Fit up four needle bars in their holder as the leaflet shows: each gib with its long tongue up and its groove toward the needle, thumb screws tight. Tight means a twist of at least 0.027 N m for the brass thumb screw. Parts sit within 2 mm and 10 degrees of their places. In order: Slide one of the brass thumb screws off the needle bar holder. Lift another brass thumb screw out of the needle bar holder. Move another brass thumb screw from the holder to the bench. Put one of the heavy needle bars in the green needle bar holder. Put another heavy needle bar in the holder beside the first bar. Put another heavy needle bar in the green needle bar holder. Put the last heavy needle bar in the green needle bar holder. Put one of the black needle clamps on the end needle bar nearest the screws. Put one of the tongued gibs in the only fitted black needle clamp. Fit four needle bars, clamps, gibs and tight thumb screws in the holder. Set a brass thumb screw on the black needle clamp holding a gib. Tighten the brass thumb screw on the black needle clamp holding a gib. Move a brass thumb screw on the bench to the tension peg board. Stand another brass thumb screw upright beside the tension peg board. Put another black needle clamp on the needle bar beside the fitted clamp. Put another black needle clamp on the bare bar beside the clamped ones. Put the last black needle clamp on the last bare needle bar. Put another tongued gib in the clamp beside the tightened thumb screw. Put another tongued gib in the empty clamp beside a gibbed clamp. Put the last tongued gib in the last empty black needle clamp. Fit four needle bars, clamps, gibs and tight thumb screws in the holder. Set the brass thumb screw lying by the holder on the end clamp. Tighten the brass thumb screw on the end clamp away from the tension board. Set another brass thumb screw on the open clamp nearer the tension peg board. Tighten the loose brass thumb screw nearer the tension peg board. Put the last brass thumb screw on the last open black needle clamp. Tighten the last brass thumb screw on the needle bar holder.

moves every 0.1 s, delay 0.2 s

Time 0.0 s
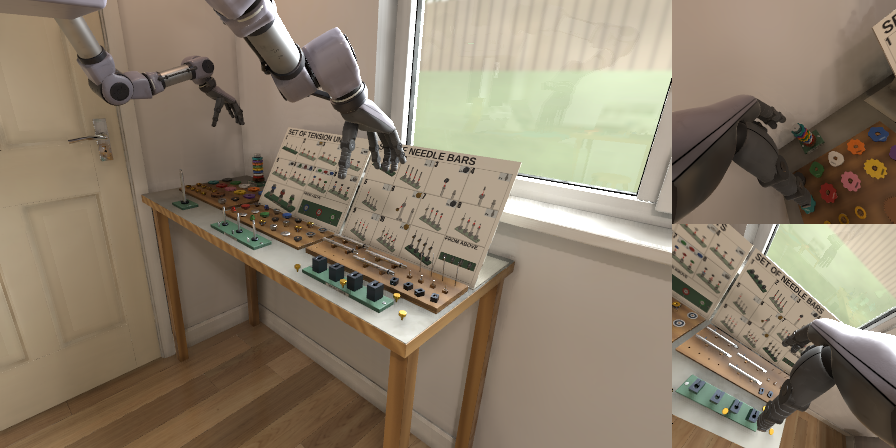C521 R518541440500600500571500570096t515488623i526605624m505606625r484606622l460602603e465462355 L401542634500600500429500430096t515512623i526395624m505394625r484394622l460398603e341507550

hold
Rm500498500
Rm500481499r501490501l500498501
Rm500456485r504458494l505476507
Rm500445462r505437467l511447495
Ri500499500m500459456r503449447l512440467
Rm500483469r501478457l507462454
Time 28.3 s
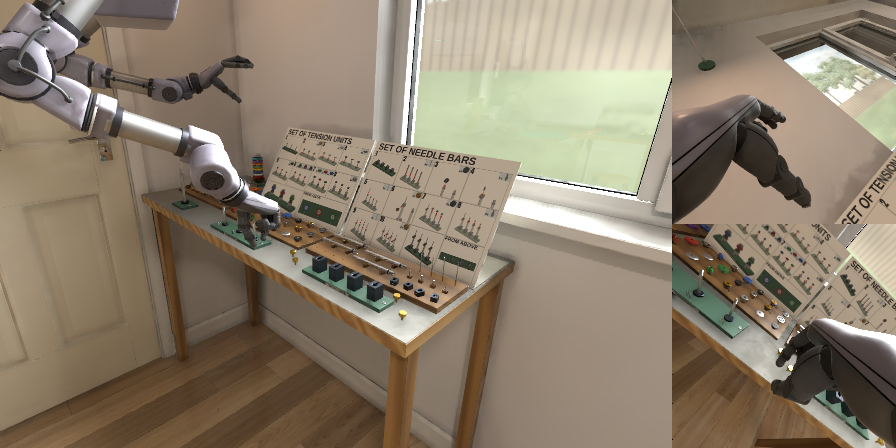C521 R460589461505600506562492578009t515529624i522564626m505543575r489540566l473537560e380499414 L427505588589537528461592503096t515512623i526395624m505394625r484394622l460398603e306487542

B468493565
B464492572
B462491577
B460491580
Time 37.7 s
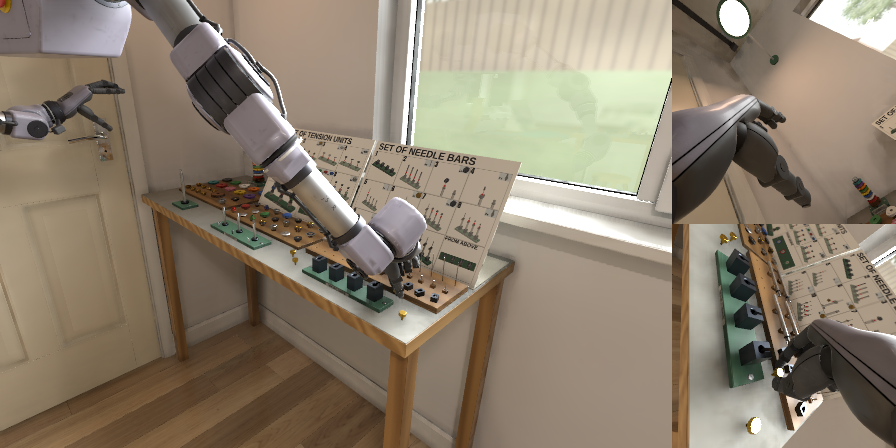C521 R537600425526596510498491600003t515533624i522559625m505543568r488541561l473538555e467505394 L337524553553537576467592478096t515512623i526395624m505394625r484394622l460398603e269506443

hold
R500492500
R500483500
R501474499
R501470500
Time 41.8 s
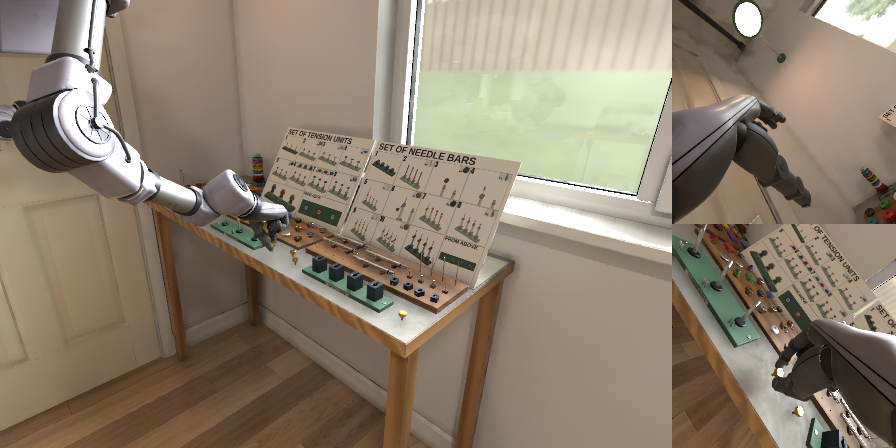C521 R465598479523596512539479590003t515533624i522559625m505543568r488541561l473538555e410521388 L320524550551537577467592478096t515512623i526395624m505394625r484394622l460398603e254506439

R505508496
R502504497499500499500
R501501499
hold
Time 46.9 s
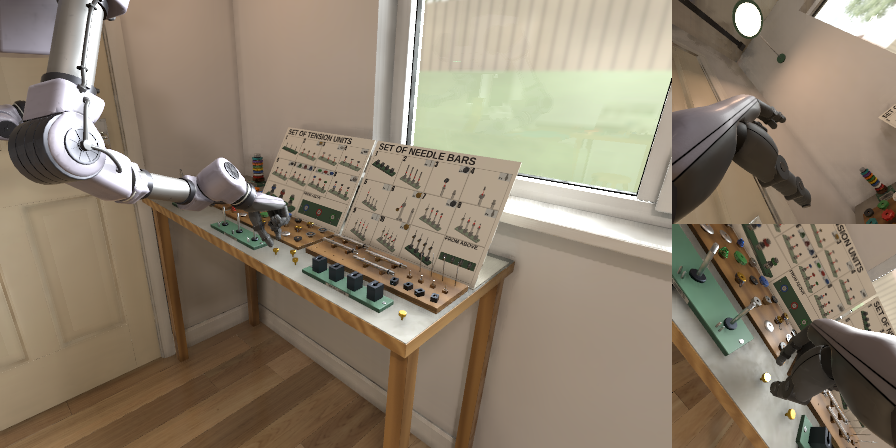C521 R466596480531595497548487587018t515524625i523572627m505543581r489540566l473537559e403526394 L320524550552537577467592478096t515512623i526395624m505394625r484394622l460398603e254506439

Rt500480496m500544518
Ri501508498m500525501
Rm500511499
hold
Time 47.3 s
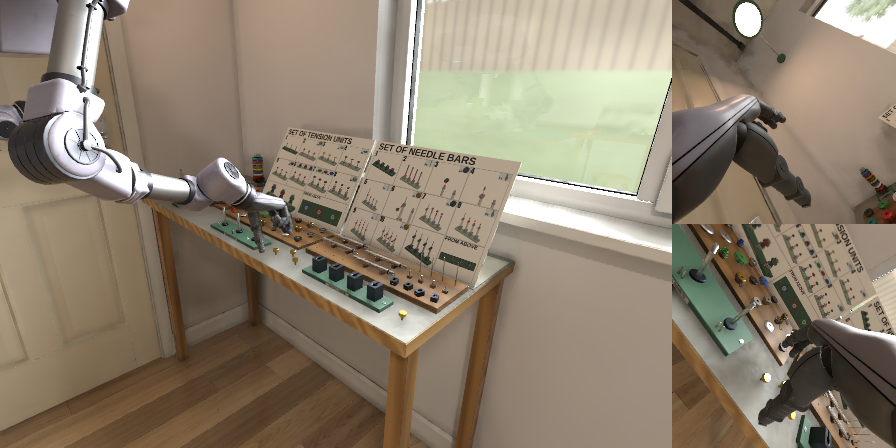C521 R466596480531595497548487587095t515491624i526604625m505598626r489540566l473537559e403526394 L320524550552537577467592478096t515512623i526395624m505394625r484394622l460398603e254506439

hold
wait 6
R505497502t500507501i500495501m500498500
R512493504501501501500t500510501i499492501m500494500
R524489505501503504500t500512501i499490501m500491500
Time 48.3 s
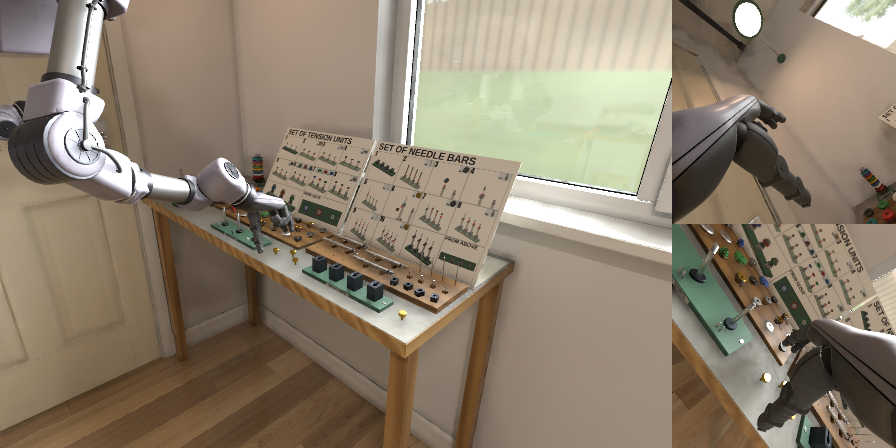C521 R466596480531595497548487587096t515488623i526606624m505606625r489540566l473537559e403526394 L320524550552537577467592478096t515512623i526395624m505394625r484394622l460398603e254506439

R535487503502504506500t500511500i499490500m500490500
R547486499502505507500t500511500i499490500m500490500
R553488493502506508500t500511500i499489500m500489500
R557491488502506508500t500511500i499489500m500489500
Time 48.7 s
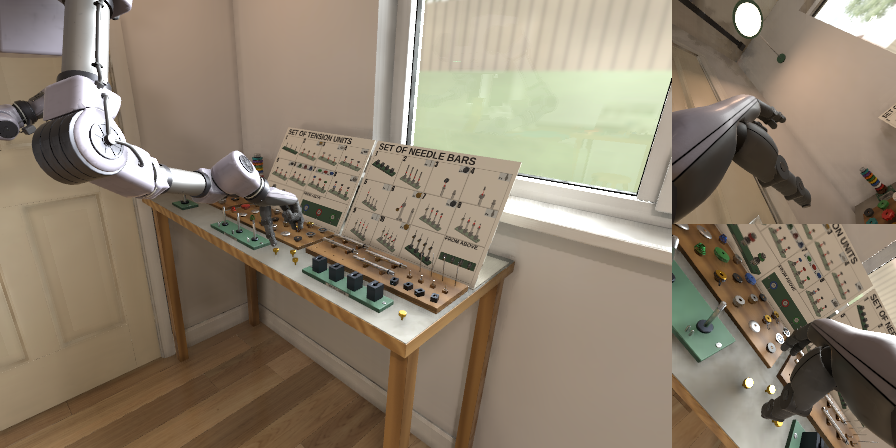C521 R475592482526597498551488585080t515501624i525594626m505597625r489540566l473537559e415524393 L320524550552537577467592478096t515512623i526395624m505394625r484394622l460398603e254506439

R557494483503506508500t500511500i499489500m500489500
R555498479502506508500t500511500i499490500m500489500
R554500476502506508500t500510500i499490500m500489500
R552503472503506508500t500509500i499489500m500489500
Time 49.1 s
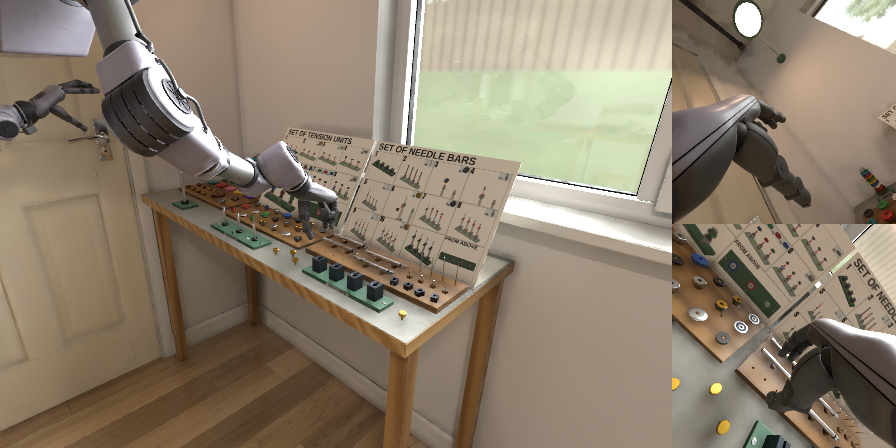C521 R497589477514599500559492580052t515514624i523580625m505583625r489540566l473537559e442511390 L320524550552537577467592478096t515512623i526395624m505394625r484394622l460398603e254506440

R549506468503506508500t500507500i499494500m500490500
R541508468502506508500t500502500i500496500m500495500
R530509472502505507500t500502500i500498500m500496500
R519509478501504505500t500503499i500496499
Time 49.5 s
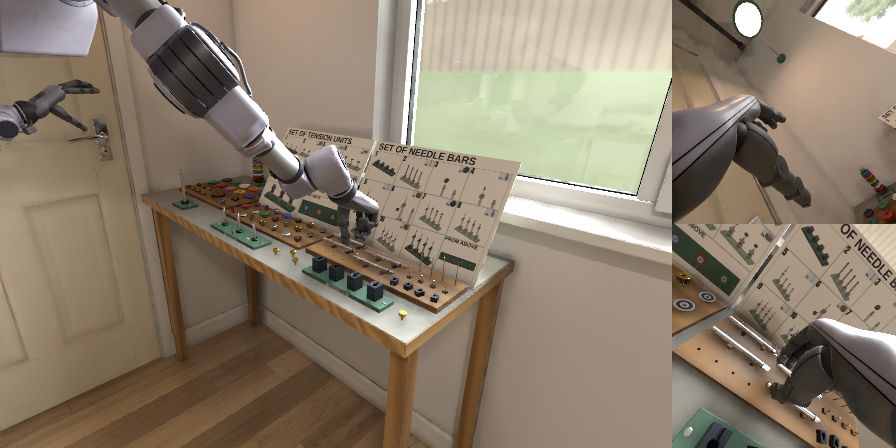C521 R518590465501600504567497575028t515526624i522568626m505570625r489540566l473537559e457499392 L320524550552537577467592478096t515512623i526395624m505394625r484394622l460398603e254506440

R510507483501503503500t500499500i500499500m500499500
R504504492t500501500i500499500m500499500
Rt501505499i500498499m500497499r500500499l500500499
Rt500499500i500501500m500500501r500500501l500500501
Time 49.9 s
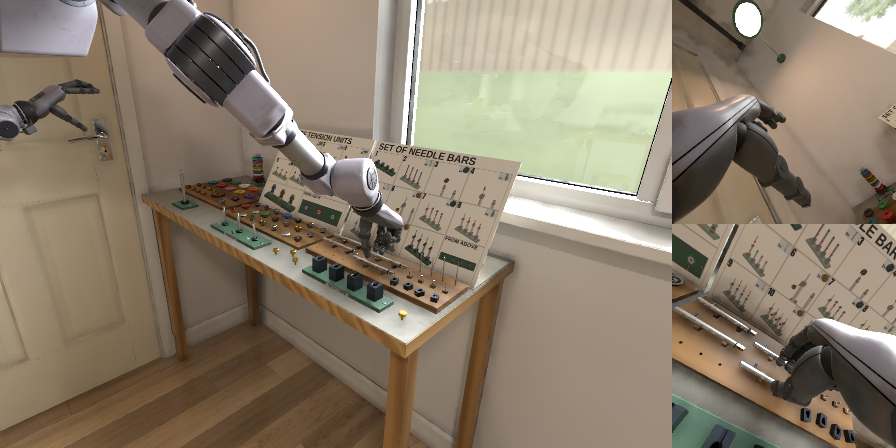C521 R527593455494600506571500571022t515528624i522565625m505566625r489540566l473537559e462496395 L320524550552537577467592478096t515512623i526395624m505394625r484394622l460398603e254506439

Rt500499500m500501500l500500501
Rt500498501r500500501
hold
hold
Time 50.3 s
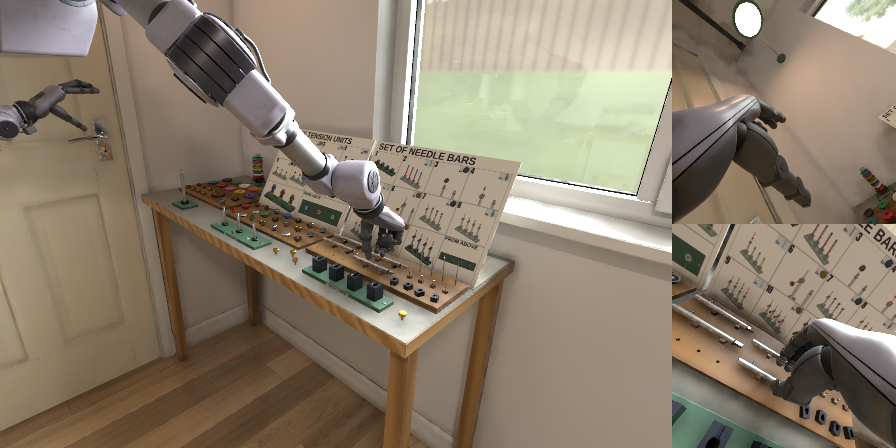C521 R527593455494600506571500570022t515528624i522565625m505565625r489540566l473537560e462496395 L320524550552537577467592478096t515512623i526395624m505394625r484394622l460398603e254506439

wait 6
R500502500
R500504500
R500508500
R500511499
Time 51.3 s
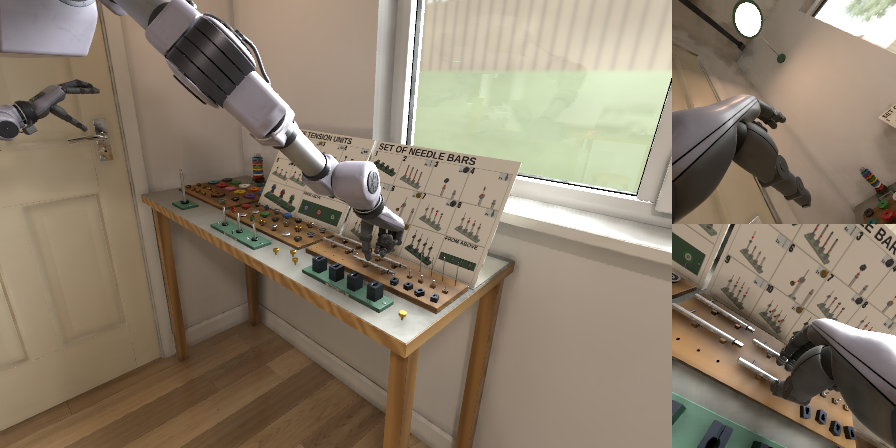C521 R527594455494600506571500570023t515528624i522566625m505566625r489540566l473537560e461496395 L320524550552537577467592478096t515512623i526395624m505394625r484394622l460398603e254506439

R500513500
R500513500
R500509501
R500506500
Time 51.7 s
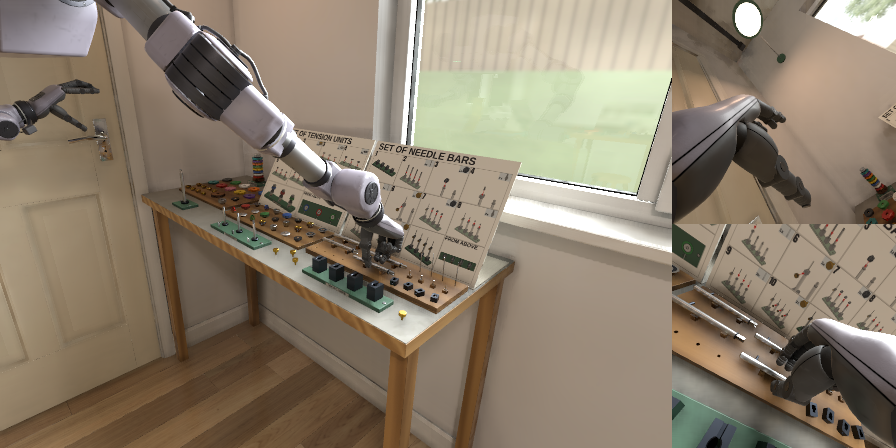C521 R527599454494600506571500570023t515528624i522566625m505566625r489540566l473537560e460501397 L320524550552537577467592478096t515512623i526395624m505394625r484394622l460398603e254506439

hold
R500501500
hold
hold
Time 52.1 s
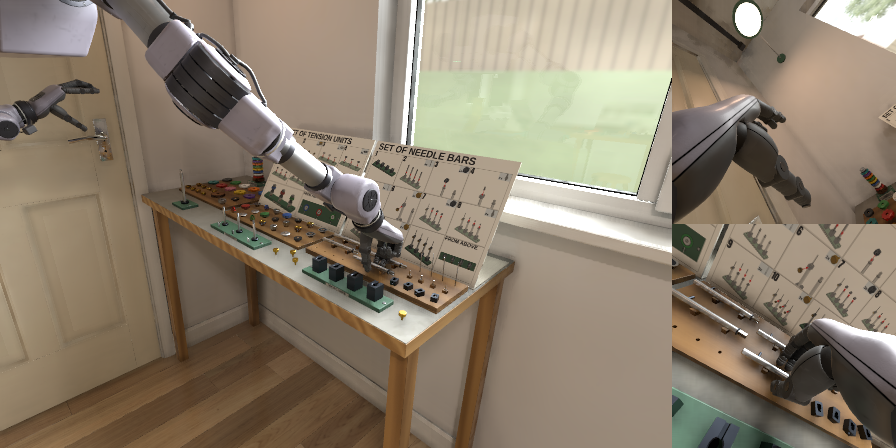C521 R527601454494600506571500570023t515528624i522566625m505566625r489540566l473537560e458504399 L320524550552537577467592478096t515512623i526395624m505394625r484394622l460398603e254506439

Rt500502500i500498500m500499500
Rt500505500i500495500m500496500
hold
Rt500504500i500495500m500496500
Rt500504500i500495500m500496500
Rt500504500i500495500m500496500
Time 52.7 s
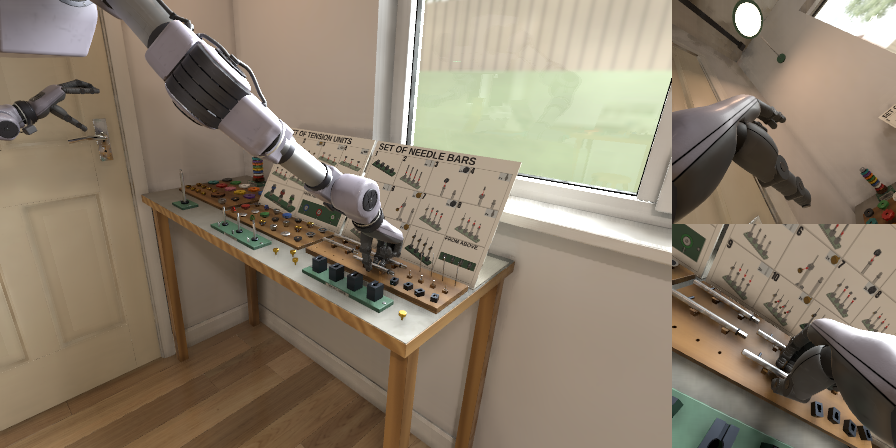C521 R527601455494600506571500570015t515532624i522562625m505563625r489540566l473537560e458504399 L320524550552537577467592478096t515512623i526395624m505394625r484394622l460398603e254506439

Rt500504500m500495500
Rt500504499i500497499m500499499l500500499
Rt501511496i500494498m500496498r500500497l500500497
Rt502516494i499492497m500495497
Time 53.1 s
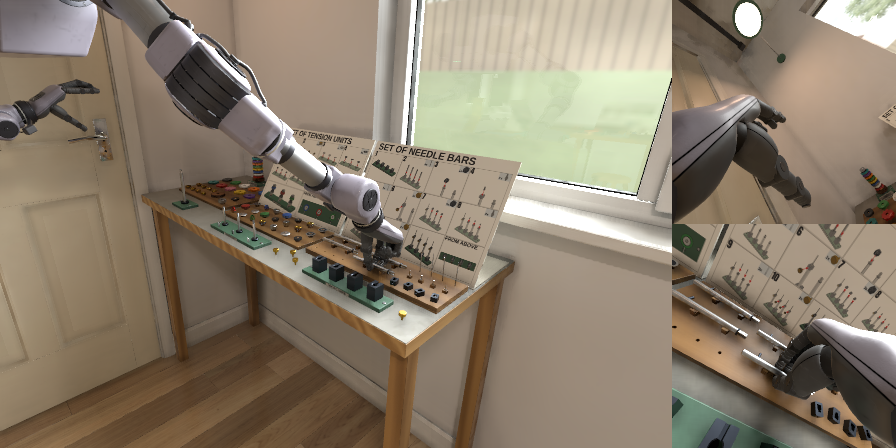C521 R527601455494600506571500570007t515536625i521558626m505558625r489540566l473537560e458504399 L320524550552537577467592478096t515512623i526395624m505394625r484394622l460398603e254506439

Rt501513495r500500497l500500497
Rt501513496i499491497m500494498r500500497l500500498
Rr500500497l500500498
Rr500500497l500500498
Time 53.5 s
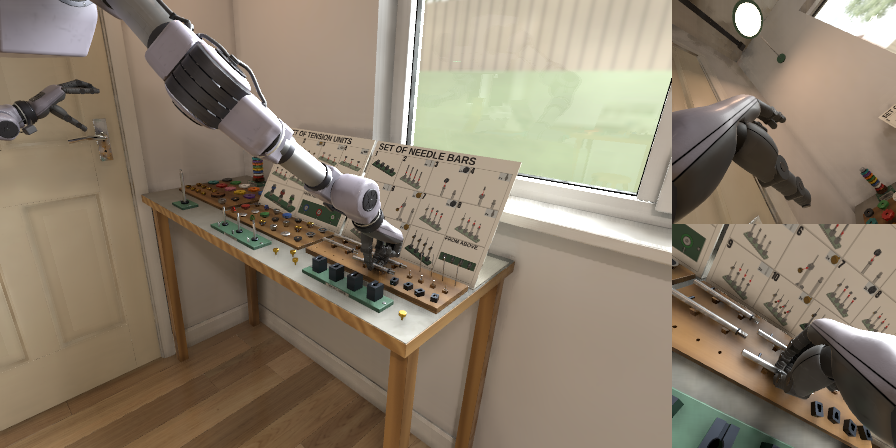C521 R527601455494600506571500570004t515538624i521557625m505558624r489540563l473538557e458504399 L320524550552537577467592478096t515512623i526395624m505394625r484394622l460398603e254506439

Rt502512496i499492497r500500497l500500498
Rt502510496i499493497m500496498l500501498
R500498500t502509497i500494498r500501497l500501498
R500495500499500499500m500497498l500501498
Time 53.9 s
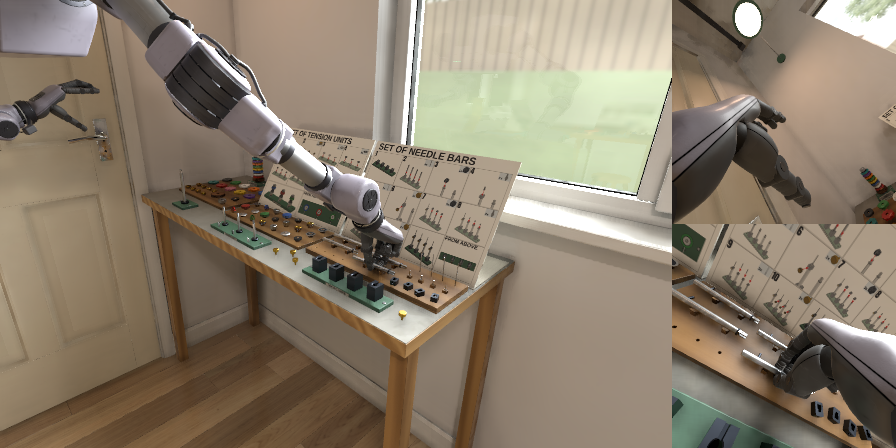C521 R527601455494600506571500570005t515537624i521557625m505557625r489540560l473538554e458504399 L320524550552537577467592478096t515512623i526395624m505394625r484394622l460398603e254506439

R501490499497500497500t501510497
R500485498495499495500t501511497i499493498m500497499r500501499l500501499
R498481497493499491500t501511496r500502499l500501499
R497480496491499489500m500496498l500501499
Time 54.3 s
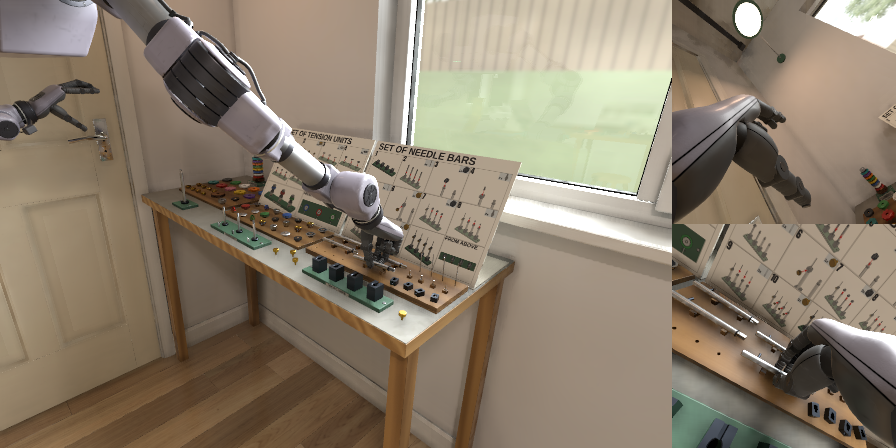C521 R527599454496600504571500570005t515537624i521557625m505557624r488541557l473539552e458503397 L320524550552537577467592478096t515512623i526395624m505394625r484394622l460398603e254506439

R496481496491498488500t501509497m500496498l500501499
R496480493488498485500
R496480489485498481500
R495481485483497478500
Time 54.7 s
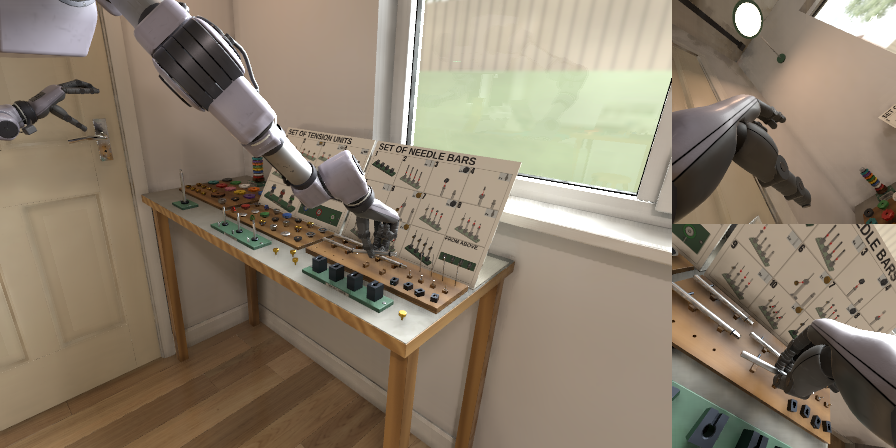C521 R527591452510599492570499572005t515537624i521557626m505557624r488543556l472540551e458496392 L320524550552537577467592478096t515512623i526395624m505394625r484394622l460398603e254506439

R494482481481496476500
R494484476479497474500
R494488473478497473500
R494493472478497473500
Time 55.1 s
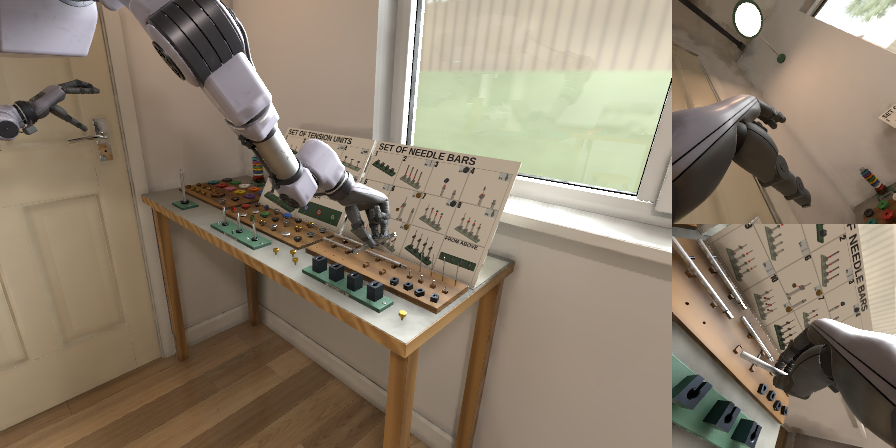C521 R526582445539587469566497575005t515537624i521557626m505557624r488543556l472540551e459489387 L320524550552537577467592478096t515512623i526395624m505394625r484394622l460398603e254506439

R496497473478497473500
R496501474478497473500
R496504479479498475500
R497507484482498478500
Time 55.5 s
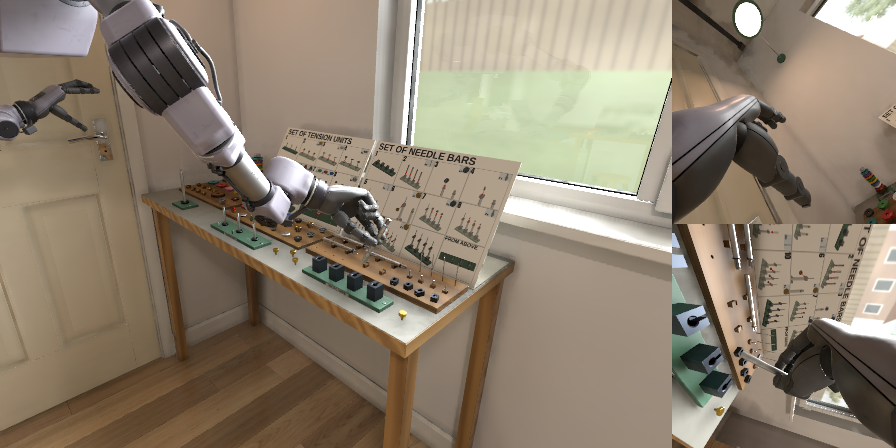C521 R525577434568552449561497579005t515537624i521557626m505557624r488543556l472540551e446500384 L320524550552537577467592478096t515512623i526395624m505394625r484394622l460398603e254506439

R498509490486498483500
R499509494491498489500
R499508497
R500506499498500499500
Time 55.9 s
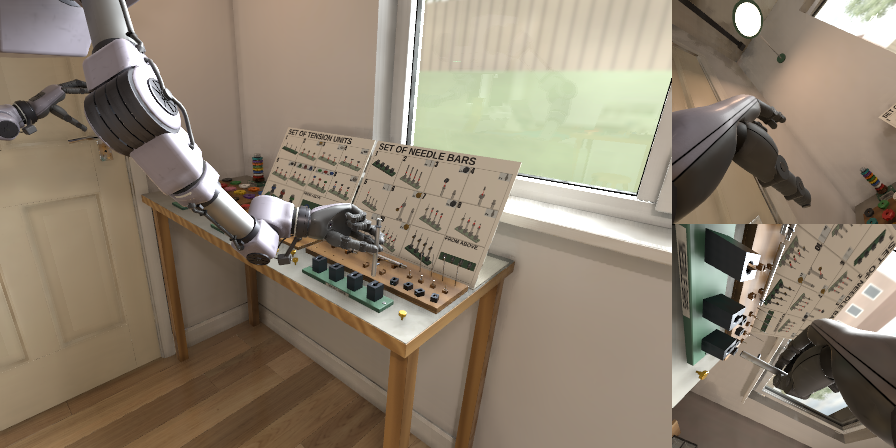C521 R523578426581515443558499581005t515537624i521557626m505557624r488543556l472540551e435513388 L320524550552537577467592478096t515512623i526395624m505394625r484394622l460398603e254506439

hold
hold
hold
R501500500503500502500
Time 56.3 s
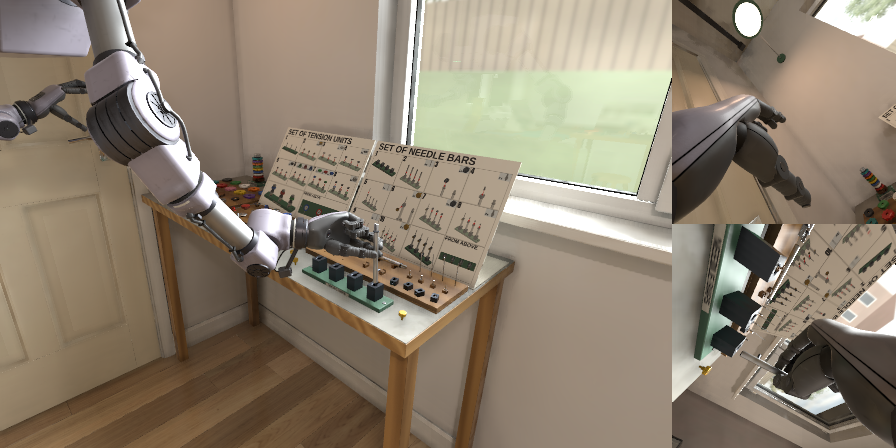C521 R523580426581508443558500582005t515537624i521557626m505557624r488543556l472540551e434517391 L320524550552537577467592478096t515512623i526395624m505394625r484394622l460398603e254506439

R501501500505500503500
R501502500
R500503500
hold
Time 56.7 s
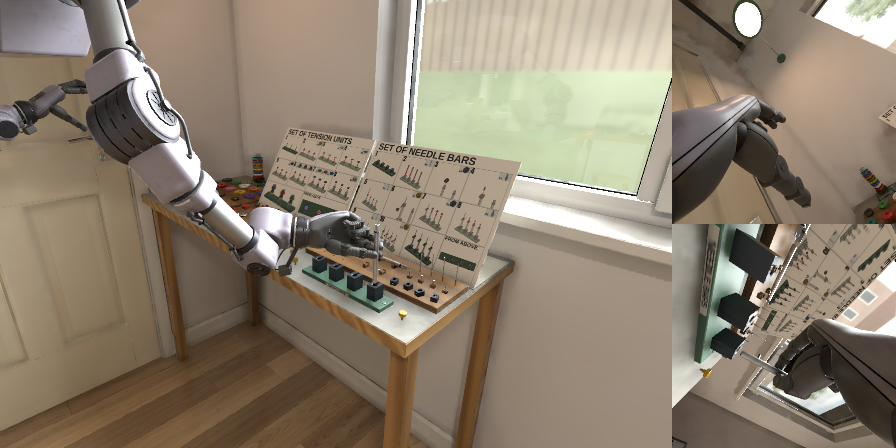C521 R524580426581512443558499582005t515537624i521557626m505557624r488543556l472540551e434516390 L320524550552537577467592478096t515512623i526395624m505394625r484394622l460398603e254506439

hold
hold
R500501500t502509497m500497499
R500503499
R500505499
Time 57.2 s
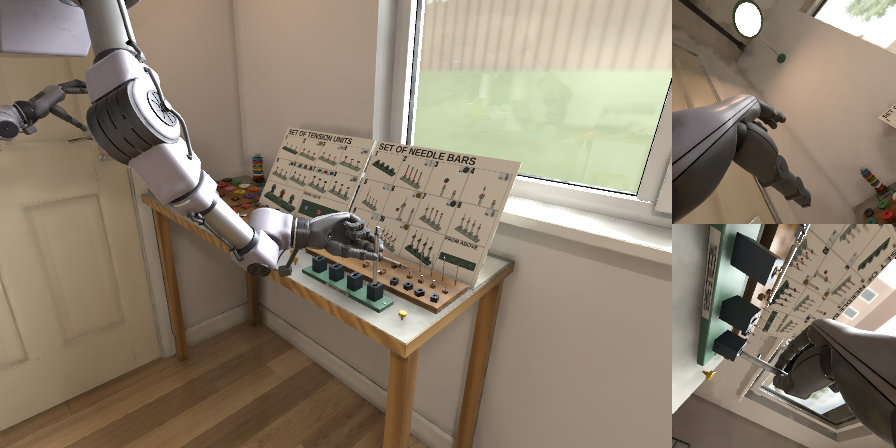C521 R524581426581513443558498582005t515537624i521557626m505557624r488543556l472540551e434516391 L320524550552537577467592478096t515512623i526395624m505394625r484394622l460398603e254506439

R500504500
hold
hold
R501500500
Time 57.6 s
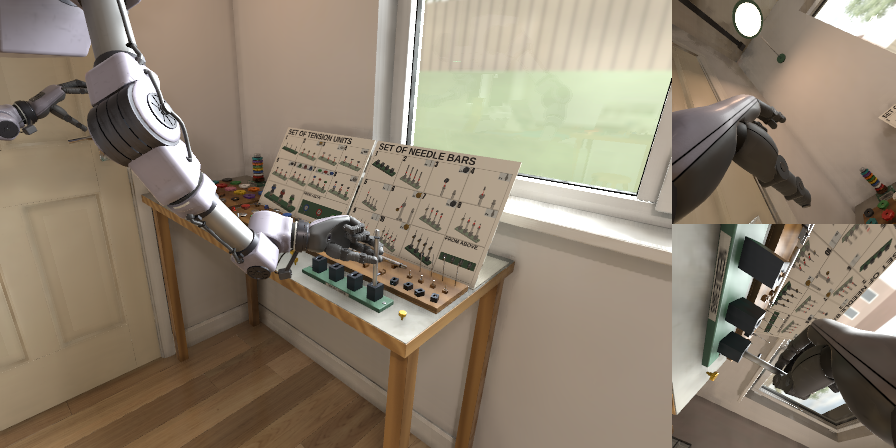C521 R523583425581513443558498582005t516537624i521557626m505557625r488543556l472540551e433517392 L320524550552537577467592478096t515512623i526395624m505394625r484394622l460398603e254506439

hold
hold
R500502500
R500505500
R499507500
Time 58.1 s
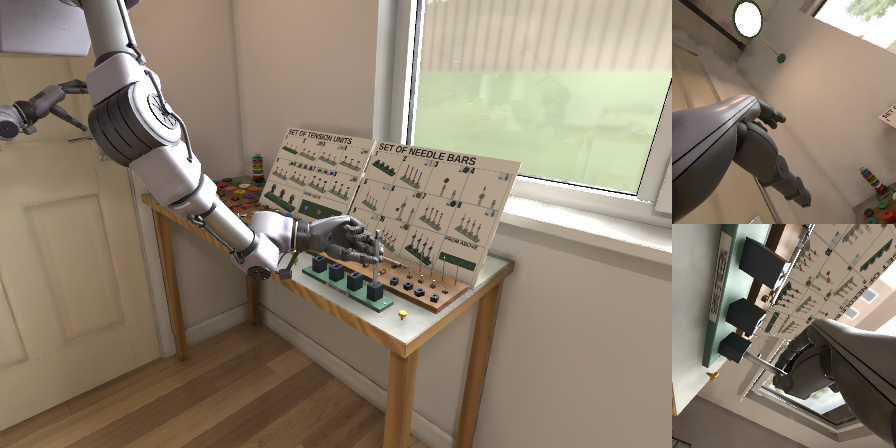C521 R524583426581513443558498582005t516537624i521557626m505557625r488543556l472540551e434517392 L320524550552537577467592478096t515512623i526395624m505394625r484394622l460398603e254506439

R499509500499500501500
R500509500
R500508500
R500506500
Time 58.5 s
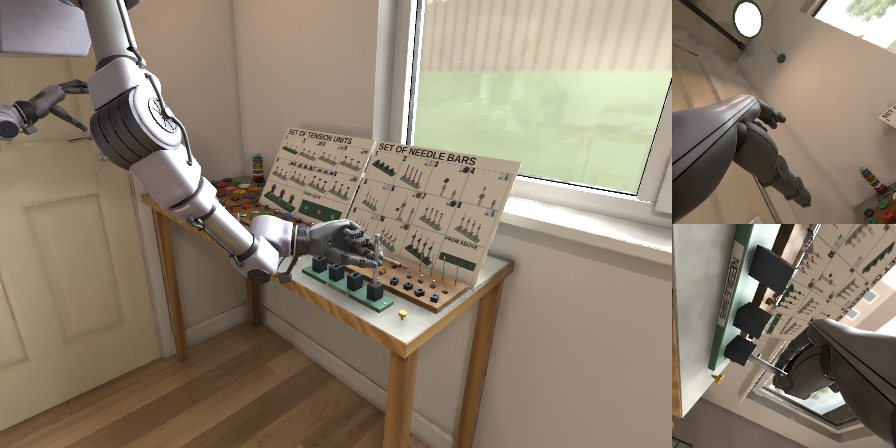C521 R523586426581513443558499582005t516537624i521557626m505557625r488543556l472540551e433519394 L320524550552537577467592478096t515512623i526395624m505394625r484394622l460398603e254506439

R500506500
R501505500
R500503500
R500501500
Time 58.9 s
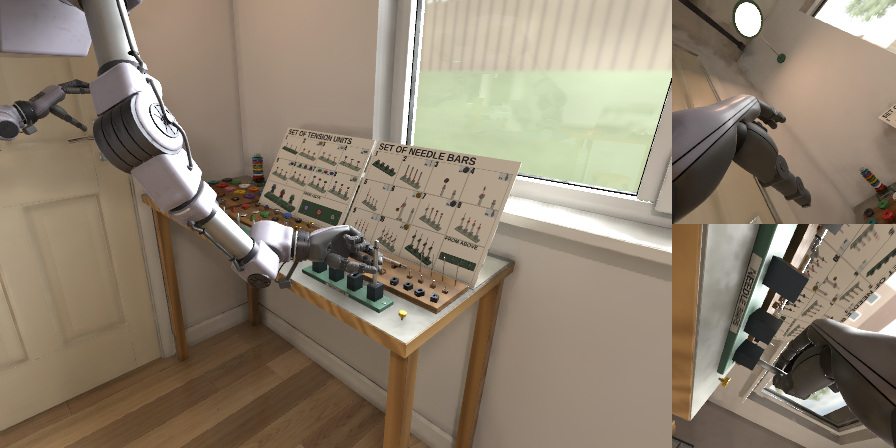C521 R524589426581513443558500582005t516537624i521557626m505557625r488543556l472540551e432521396 L320524550552537577467592478096t515512623i526395624m505394625r484394622l460398603e254506439

hold
hold
hold
Rt500505499i500496499m500499500
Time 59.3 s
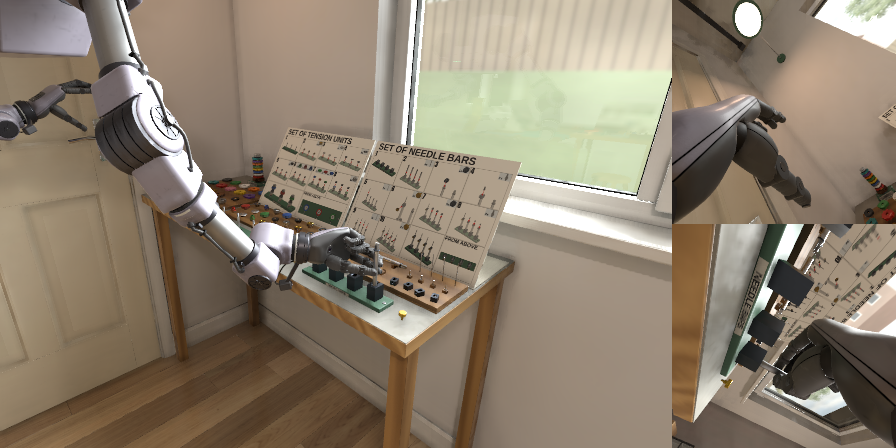C521 R524590426581513443558499582005t516537624i521557626m505557625r488543556l472540551e432521396 L320524550552537577467592478096t515512623i526395624m505394625r484394622l460398603e254506439

Rt499500500i500499500m500499500
Rt500499500i500501500m500501500
hold
Rt501500500i500501500m500502500
Rt500499500i500501500
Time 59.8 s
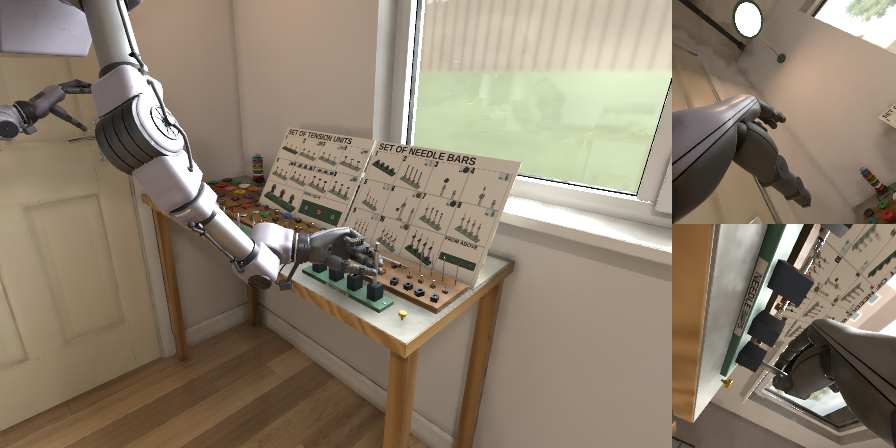C521 R524590426581513443558499582007t515535624i521557626m505558625r488543556l472540551e432521396 L320524550552537577467592478096t515512623i526395624m505394625r484394622l460398603e254506439

Rt500495500i500505500m500505500
Rt500493500i501508499m500506500r500498505l500499504
Rr500497506
Ri500504500r500498508l500499504
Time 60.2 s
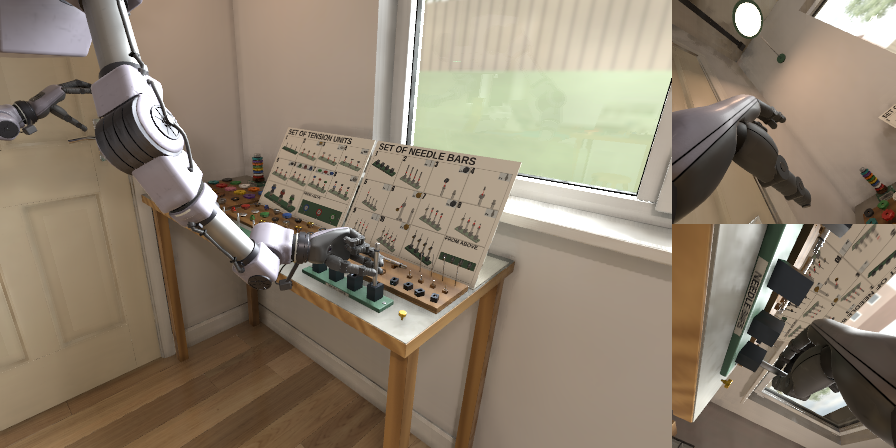C521 R524590426581513443558499582011t516534624i522560626m505560625r488543556l472540551e432521396 L320524550552537577467592478096t515512623i526395624m505394625r484394622l460398603e254506439

Rt499499500i500501500l500499504
Rr500500504l500499504
Rl500499504
hold
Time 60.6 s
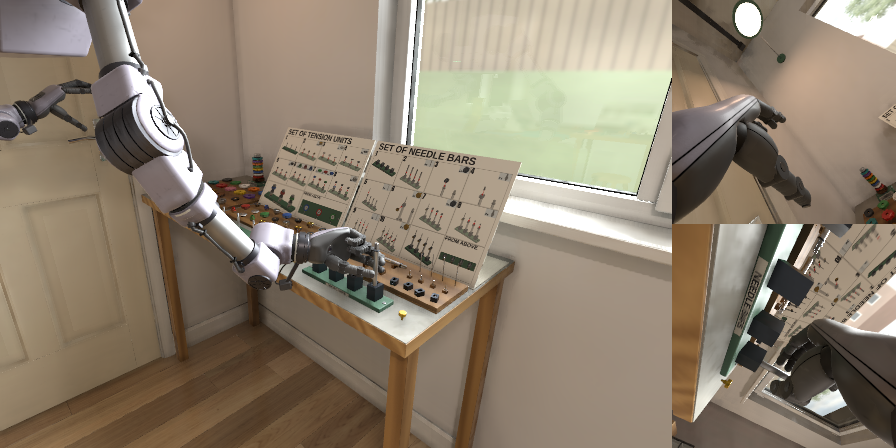C521 R524590426581513443558499582023t516528624i522566625m505565625r489540564l473539556e432521396 L320524550552537577467592478096t515512623i526395624m505394625r484394622l460398603e254506439

R499500501
R497500502
R494498505
R492496509502500502500
